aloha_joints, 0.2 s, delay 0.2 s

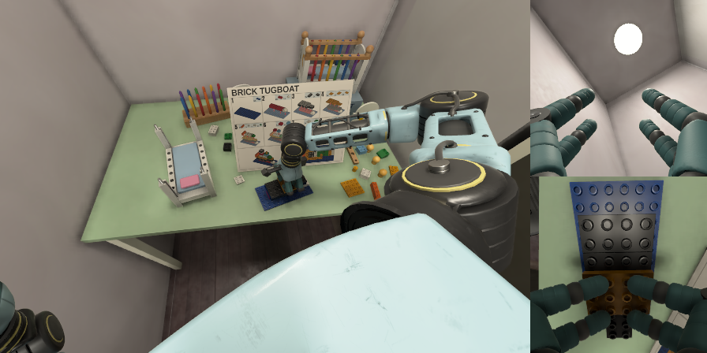R joints 50 73 -82 116 65 -68 60, 363 -307 49, 0 0 -100, 97 -23 0, 14, tips 19 -16 108, 19 15 108, -19 15 108, -19 -15 108. L joints -28 5 7 137 -9 64 98, 293 215 490, 14 -27 95, -2 -96 -27, 46, tips 19 31 131, 19 -31 131, -19 -31 131, -19 31 131. Torso joints 731. Base. Head -34 57. Camera 108 -40 659, 44 -31 -84, -57 -82 0
[-0.490, 0.088, 0.125, 2.387, -0.165, 1.120, 1.718, 0.41, 0.019, 0.031, 0.131, 0.019, -0.031, 0.131, -0.019, -0.031, 0.131, -0.019, 0.031, 0.131, 0.872, 1.275, -1.439, 2.018, 1.134, -1.186, 1.046, 0.13, 0.019, -0.016, 0.108, 0.019, 0.015, 0.108, -0.019, 0.015, 0.108, -0.019, -0.015, 0.108, 0.731, 0.000, 0.000, 0.000, -0.602, 1.000]

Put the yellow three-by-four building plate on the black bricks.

[-0.484, 0.089, 0.121, 2.384, -0.168, 1.115, 1.717, 0.42, 0.019, 0.032, 0.130, 0.019, -0.032, 0.131, -0.019, -0.032, 0.131, -0.019, 0.031, 0.132, 0.852, 1.254, -1.449, 1.979, 1.119, -1.156, 1.038, 0.00, 0.019, -0.003, 0.098, 0.019, -0.004, 0.091, -0.019, -0.005, 0.091, -0.019, 0.005, 0.091, 0.731, 0.000, 0.000, 0.000, -0.601, 1.000]
